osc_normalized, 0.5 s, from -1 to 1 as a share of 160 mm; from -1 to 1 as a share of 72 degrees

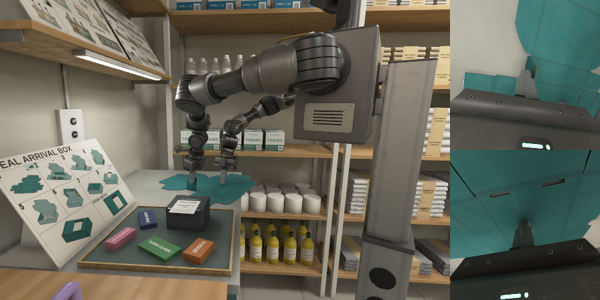R 575 -127 17, -3 31 -95, -99 -15 -2, 0. L 638 35 57, 29 -9 -95, 13 -98 13, 0. Base. Camera -82 819 396, 55 -81 -18, -83 -56 1

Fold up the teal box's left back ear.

[0.000, 0.000, 0.000, 0.000, 0.000, 0.000, 0.99, 0.027, -0.206, -0.194, -0.003, -0.002, 0.000, 0.99, 0.000, 0.000, 0.001]
